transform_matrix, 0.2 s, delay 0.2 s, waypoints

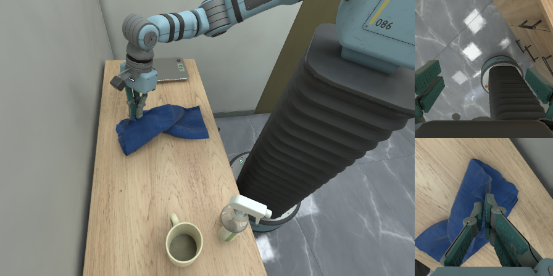R 398 -538 916, 19 -7 -98, -6 -100 6, 2. L 551 212 1005, 0 0 -100, 0 -100 0, 120. Camera 716 -206 1374, -59 -18 -79, -44 89 13
right matrix: 0.980 -0.059 0.189 0.398 -0.047 -0.997 -0.068 -0.538 0.193 0.058 -0.980 0.916; gripper: 0.002
left matrix: 1.000 0.001 0.000 0.551 0.001 -1.000 -0.001 0.212 0.000 0.001 -1.000 1.005; gripper: 0.120

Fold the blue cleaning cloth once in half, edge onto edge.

right matrix: 0.905 -0.370 0.211 0.388 -0.359 -0.929 -0.090 -0.596 0.230 0.006 -0.973 0.862; gripper: 0.003
left matrix: 1.000 0.002 -0.001 0.552 0.002 -1.000 0.000 0.212 -0.001 0.000 -1.000 1.004
